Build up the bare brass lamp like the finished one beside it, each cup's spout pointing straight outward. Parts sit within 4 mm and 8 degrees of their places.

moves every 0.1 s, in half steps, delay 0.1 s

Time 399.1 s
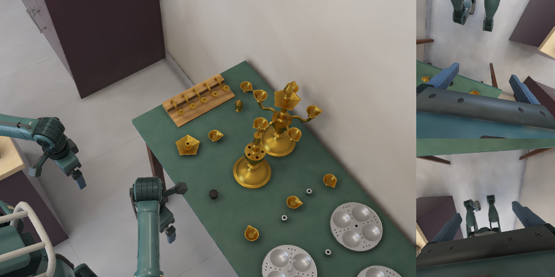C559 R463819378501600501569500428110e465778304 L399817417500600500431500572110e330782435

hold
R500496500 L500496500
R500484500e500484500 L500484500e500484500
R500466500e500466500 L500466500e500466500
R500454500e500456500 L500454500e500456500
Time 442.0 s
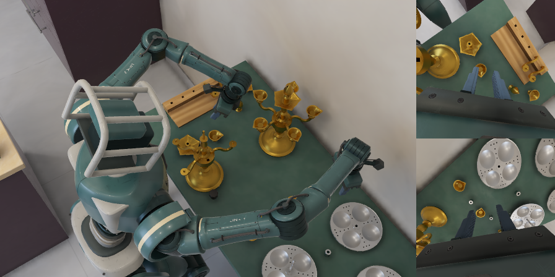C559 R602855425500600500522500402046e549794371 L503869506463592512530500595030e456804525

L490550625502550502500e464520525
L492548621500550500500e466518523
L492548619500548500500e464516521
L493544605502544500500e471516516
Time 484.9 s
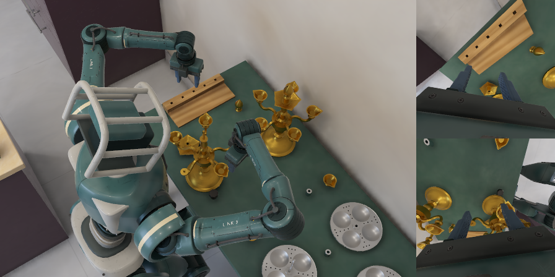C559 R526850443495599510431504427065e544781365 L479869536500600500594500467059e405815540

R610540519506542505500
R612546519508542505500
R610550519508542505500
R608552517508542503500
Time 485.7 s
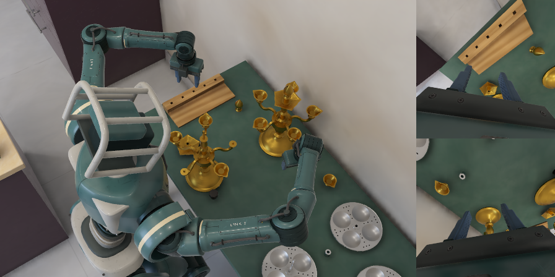C559 R573869451496597525402501481065e550798369 L479869536500600500594500467059e405815540

R603556513512542499500
R597554512512540499500
R585550509510538497500
R571544506508532497500
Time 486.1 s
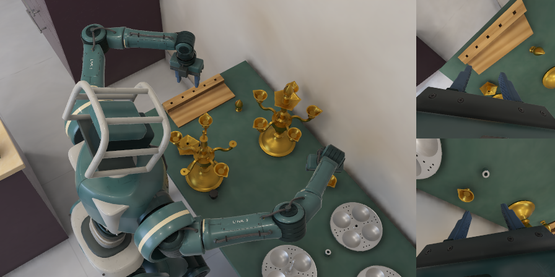C559 R596881453504594533401500512065e552809376 L479869536500600500594500467059e405815540

R549538506506522498500
R531534505504512498500
R516520503
hold
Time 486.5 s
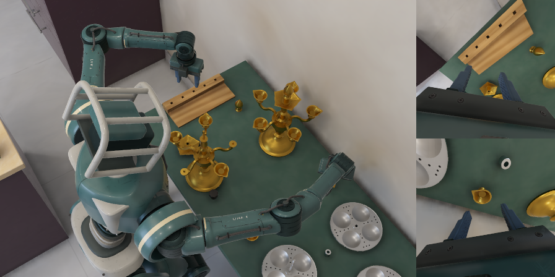C559 R608890454511593535404500529065e551819383 L479869536500600500594500467059e405815540

hold
hold
R500518502500504500500
R498536502502508500494
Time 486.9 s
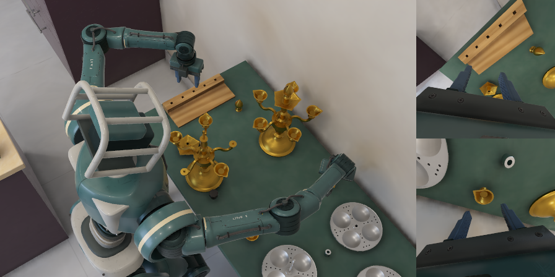C559 R608890454511593536404500529065e551819383 L479869536500600500594500467059e405815540

R498550502
R498550502500502500500
R498542502
R500530500
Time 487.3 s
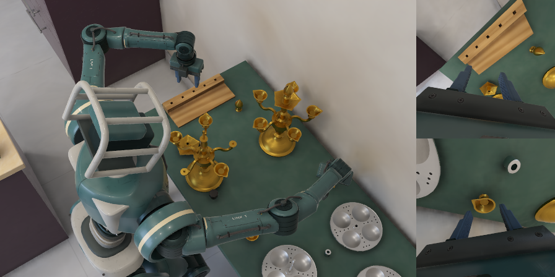C559 R608900454512593536405500533059e550825385 L479869536500600500594500467059e405815540

R500516500
R500504500
hold
R500500498500502500485
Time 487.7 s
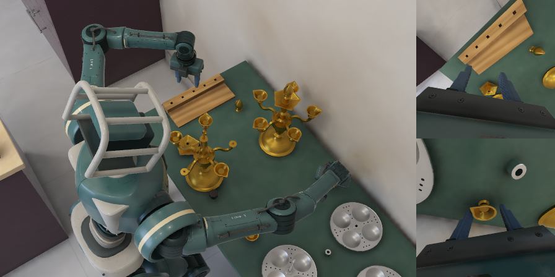C559 R608904455512593536405500533059e549827387 L479869536500600500594500467059e405815540

hold
hold
hold
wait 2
R500480500
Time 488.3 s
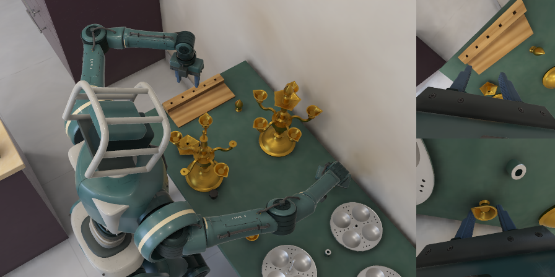C559 R608904454513593536406500534046e549827386 L479869536500600500594500467059e405815540

R494458501500496500500
R470442503500480500500
R436440503500460500500e512444449
R408438504502448502500e509442445
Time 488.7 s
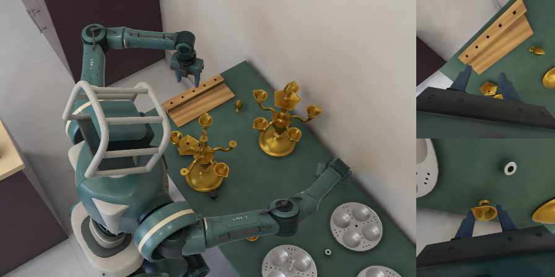C559 R603895455509593537403500524046e551818379 L479869536500600500594500467059e405815540

R392438503502442504500
R384438506502440502500
R382438508502440502500
R382436510500440504500
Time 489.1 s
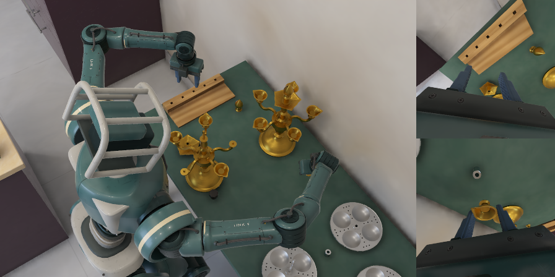C559 R583883455495592538401500487046e552810371 L479869536500600500594500467059e405815540

R385436514500440504500
R387434516500442502500
R389434517500442502500
R393432519500442504500e492466529
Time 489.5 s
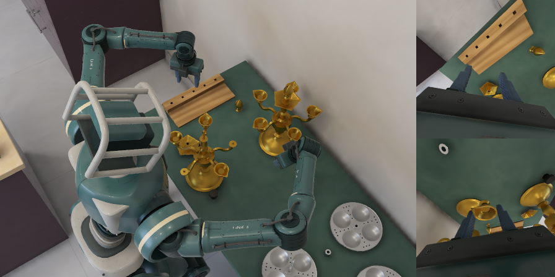C559 R559870457478592533415499447046e551804368 L479869536500600500594500467059e405815540

R399434520500444504500e493472537
R411440521500450502500e491476539
R425450520500458502500
R445462517500470502500
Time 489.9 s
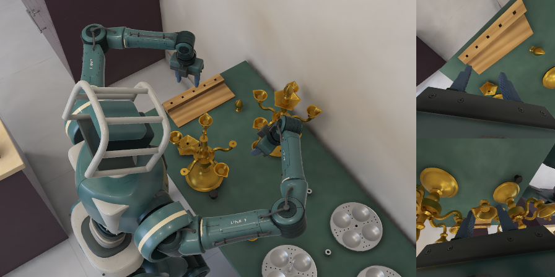C559 R535855462466592520447498415046e549797377 L479869536500600500594500467059e405815540

R461472513500480502500
R479484508500490502500
hold
hold
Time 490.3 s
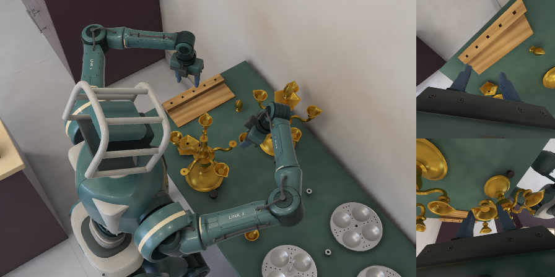C559 R528850464463592515458498409046e548796381 L479869536500600500594500467059e405815540

R500502500500500500500
hold
R500500500
R490502505500500500496
R475506514
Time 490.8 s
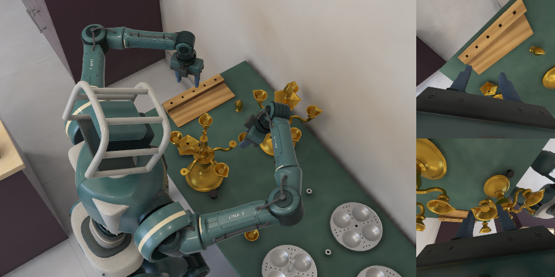C559 R528850464462591515458498409046e548796381 L479869536500600500594500467059e405815540

R463512519498502498500
R465514517
R473512512500502498500
R481512508500500498505
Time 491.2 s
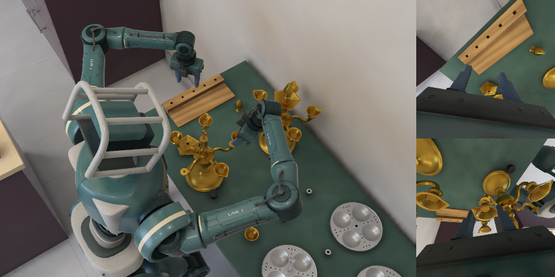C559 R521853468463592514457497410046e547796385 L479869536500600500594500467059e405815540

R488512505
R496512502
R500510500
R500508500
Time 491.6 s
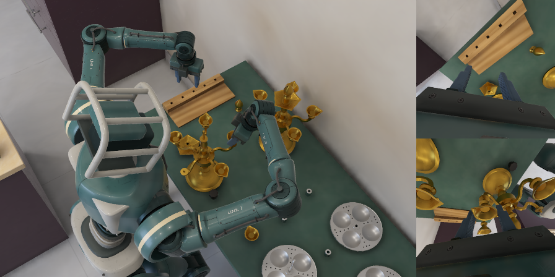C559 R519855469464592514457497410046e547796386 L479869536500600500594500467059e405815540

R500508500
R500510500
R500508500
hold
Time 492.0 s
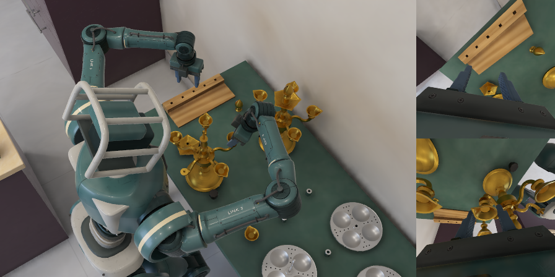C559 R519857469464592514457497410046e547797387 L479869536500600500594500467059e405815540

hold
R500504500498500504500
R498508500499500506513
R498506500499500506500
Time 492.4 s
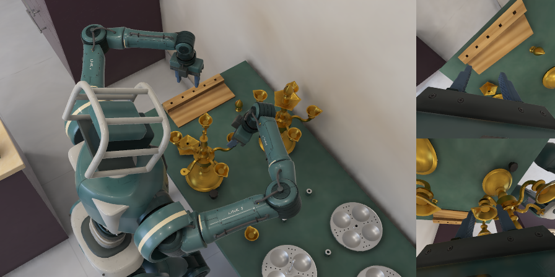C559 R519858469462592513457496410046e548798387 L479869536500600500594500467059e405815540

hold
hold
hold
hold
R500482500
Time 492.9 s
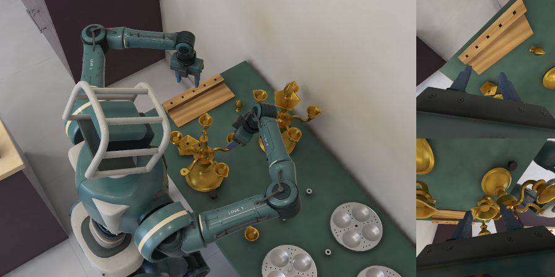C559 R518858469461591513458495410059e548799387 L479869536500600500594500467059e405815540

R502462496500500498506e496474494
R510448477500492496500e496468480
R520450452499478494500e501476466
R529478419499460490500e506488451
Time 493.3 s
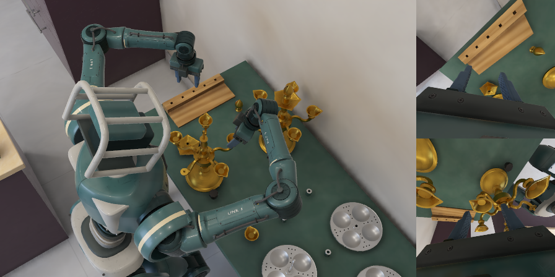C559 R520850465462592511461495408065e547795385 L479869536500600500594500467059e405815540

R535512397497444486500
R535542389499436484500
R533558393500434482500
R528566397502434482500
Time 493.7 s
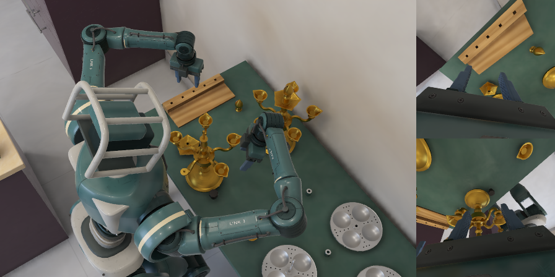C559 R528856441473596496507497400065e550797369 L479869536500600500594500467059e405815540

R524570402505434484500e504526427
R520574404507436485500e498524426
R516576408509436485500
R515574412511438487500
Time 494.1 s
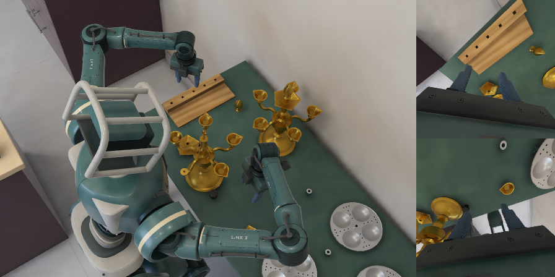C559 R532870423487599491547498412065e550801357 L479869536500600500594500467059e405815540

R513570419511442489500
R510564431511448491500
R507556445511454493500
R507546461508462495500
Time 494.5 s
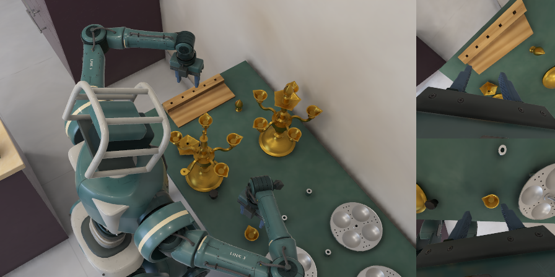C559 R535884407497600497579500439065e546809338 L479869536500600500594500467059e405815540

R506538475506470498500
R503522488504482498500
hold
hold
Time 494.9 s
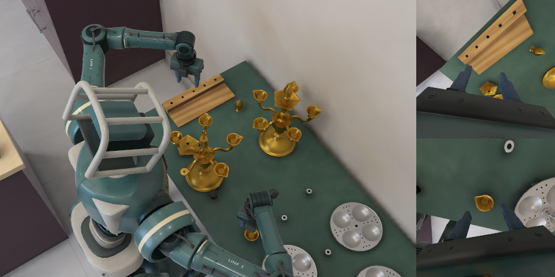C559 R536891402500600500589500454065e543813330 L479869536500600500594500467059e405815540

hold
R500518502500498500500
R498538502500494500494
R498550502500494500500e510510519
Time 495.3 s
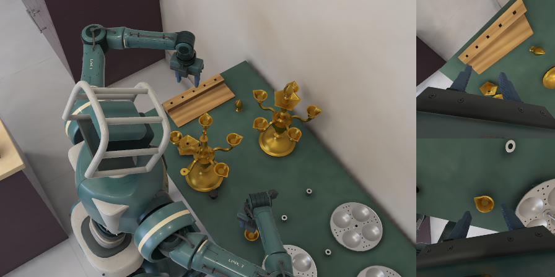C559 R536893402500600500589500455065e543814331 L479869536500600500594500467059e405815540

R498552502500496500500
R500542500
R500530500
R500516500
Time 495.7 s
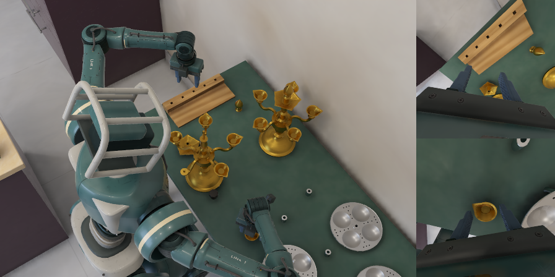C559 R536903403500600500591500458059e545817335 L479869536500600500594500467059e405815540

hold
hold
R500498500500500500485
hold
R500500500
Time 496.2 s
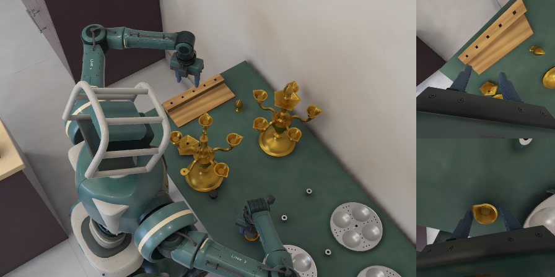C559 R536904403500600500591500458059e545817335 L479869536500600500594500467059e405815540

hold
hold
hold
R500480500
R498456500500504500500
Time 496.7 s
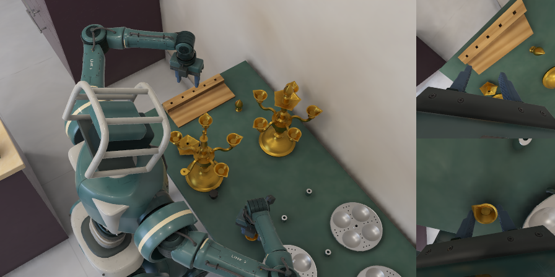C559 R536904403500600500591500458046e545817335 L479869536500600500594500467059e405815540

R494438502500528500500
R486432505498556500500
R477432512498578500500
R467432515498590500500e503476512
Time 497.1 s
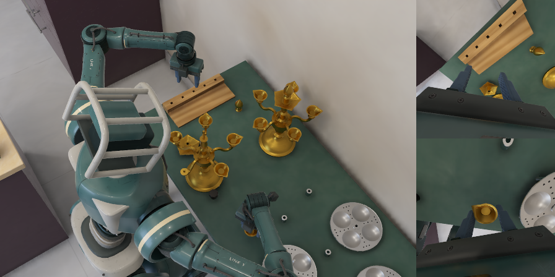C559 R534891403500600500575500434046e544813332 L479869536500600500594500467059e405815540

R461436519498594500500e508474519
R460440521498596500500e510472523
R456446524500596500500e510472529
R456450524500594500500e509472537
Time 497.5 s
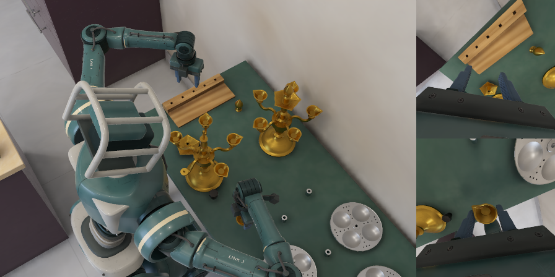C559 R526879407499600499524499403046e545809336 L479869536500600500594500467059e405815540

R454452526498594500500e513470537
R454454528500594502500e508468546
R452456530500592502500e506464550
R453458532500592500500e507462554
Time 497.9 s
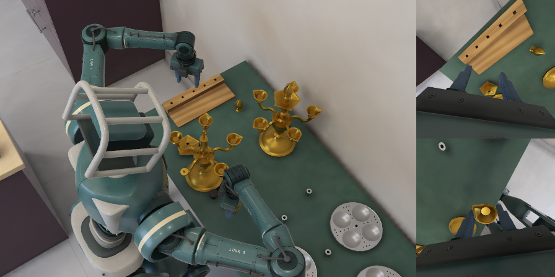C559 R516868412499600500457499410046e547802344 L479869536500600500594500467059e405815540

R451460534500594500500e503458558
R449462534500594502500e497454560
R449462536500594502500e493450561
R449464536500596500500e487446565
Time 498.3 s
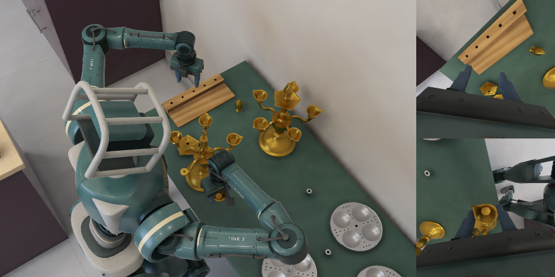C559 R506860419498600501410499457046e548793357 L479869536500600500594500467059e405815540

R447468539502596500500e478444568
R445470541502596500500e471442567
R445474541502596502500e462442567
R445476543500596502500e455438566
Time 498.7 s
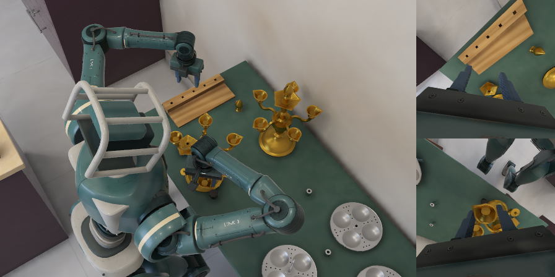C559 R494853427500600503403499526046e543780371 L479869536500600500594500467059e405815540

R445482541500596500500
R447486539502592500500
R455492534502580500500
R464498527502568500500
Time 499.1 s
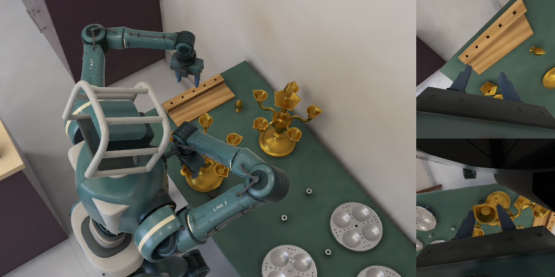C559 R481848437502600504449498586046e530765388 L479869536500600500594500467059e405815540

R474508520500550500500
R481512514500532500500
R489508507500516500500
R496502502
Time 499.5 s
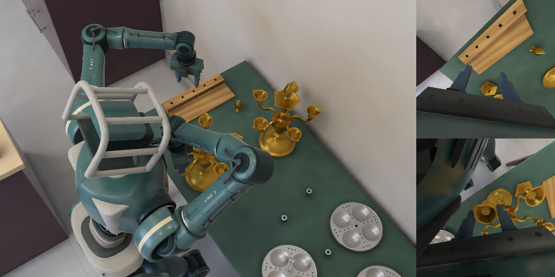C559 R475850441503600503480498598046e523762394 L479869536500600500594500467059e405815540

hold
hold
R508510501500502502496
R514520501
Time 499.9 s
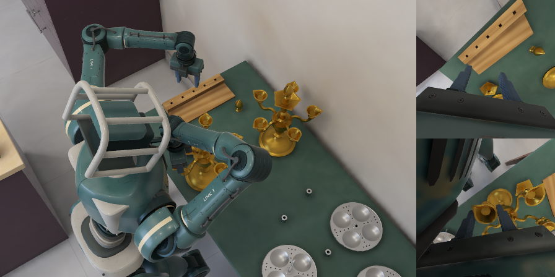C559 R475850441503600503480498598046e524762394 L479869536500600500594500467059e405815540

R514524501502502500505
R510522499
R504516500
R502512500
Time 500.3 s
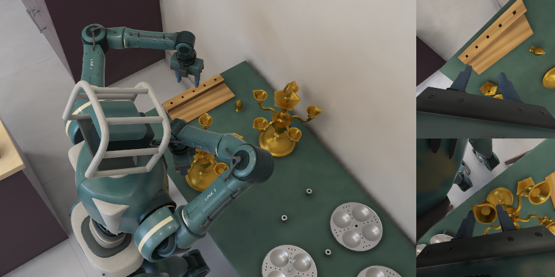C559 R478855441503600504482497598046e525764395 L479869536500600500594500467059e405815540

R500510500
R500508500
R500508500
R500508500
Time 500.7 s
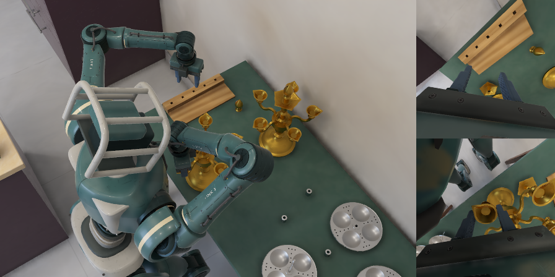C559 R478857441503600504482497598046e525764396 L479869536500600500594500467059e405815540

R500506500
hold
hold
hold
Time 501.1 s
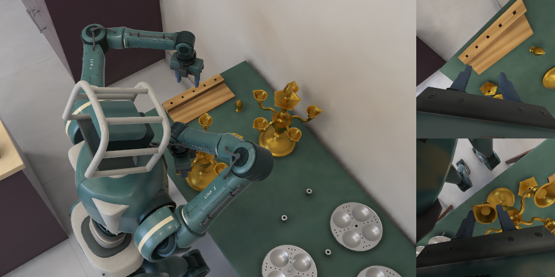C559 R478858441503600504482497598046e525764396 L479869536500600500594500467059e405815540

R500502502502500498500
R502506502506500496513
R500506500
R500502500
hold
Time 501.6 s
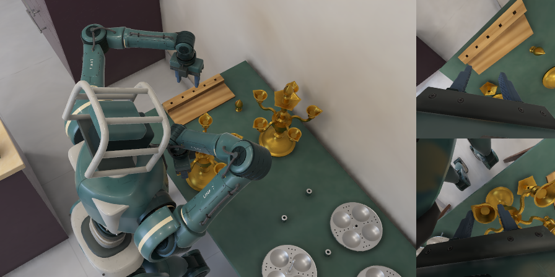C559 R478859441505600506482495598056e524763397 L479869536500600500594500467059e405815540

hold
hold
R500480500 L498510482494492502500
R506460496 L497522464488480503477
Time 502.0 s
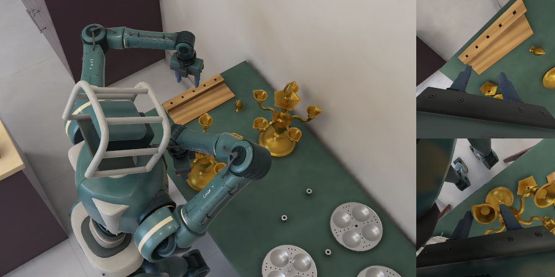C559 R478859441505600506482495598059e524763397 L479869536500600499595500467059e405815540

R533458481 L495536444482468503500
R563470463 L494544428476460504500
R588484446498500502500 L496550410470452503500
R599494437496500502500 L499552398468446501500
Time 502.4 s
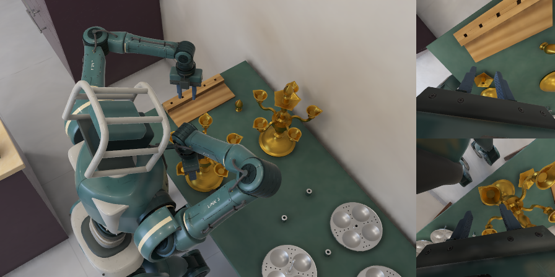C559 R490851434504600506482495598059e532765378 L478878520500598482600499497036e405819540

R603502433e540542374 L501552396468446499500
R605506431496500500500e528548373 L504548399467448495500e482520498
R605508431496500500500e518556376 L505540411471454492500
R607510431496500500500e506560383 L506532425477460492500
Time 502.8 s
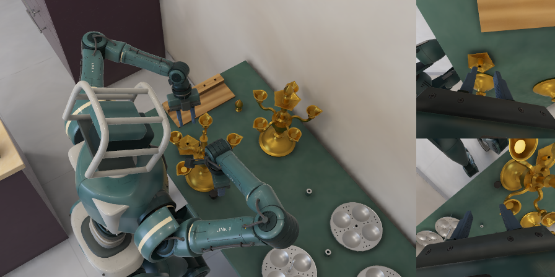C559 R510851422503600504482496598059e538772358 L479888501512592464595500531036e402823540

R607512431496500500500e497562392 L505526443483468491500
R605512433e492566404 L505520459487476493500
R603514435498500500500e491574418 L502510478492488497500
R599514436496500502500e489568435
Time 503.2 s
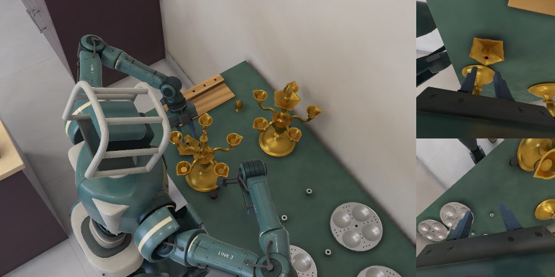C559 R535854406501600503482498598059e537791329 L480893489525587457586500551036e399826539

R589514442e486554451
R574512452e489546469
R559510463496500498500
R544508472
